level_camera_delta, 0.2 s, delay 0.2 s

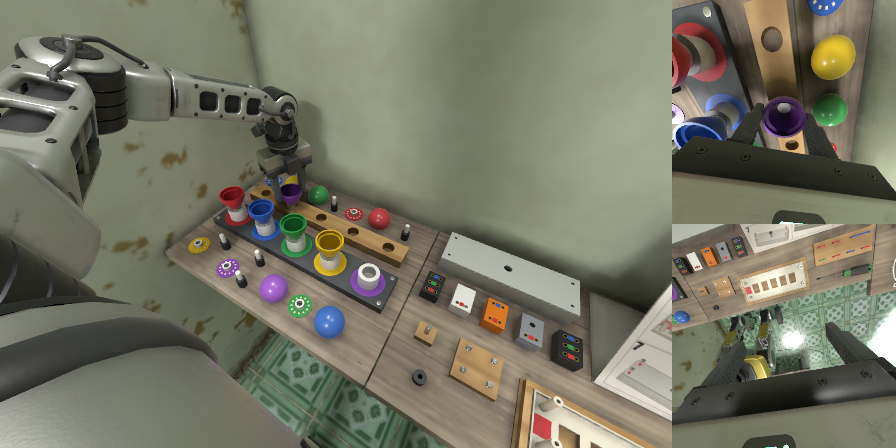R 378 103 -59, 0 100 0, 84 0 -55, 110. L -113 426 527, 0 100 0, 82 0 58, 55. Base. Head 33 46. Camera 1314, 0 72 70, 100 0 0

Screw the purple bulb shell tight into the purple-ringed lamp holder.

R500500500 L505428493500442500495 B500500500 E500500
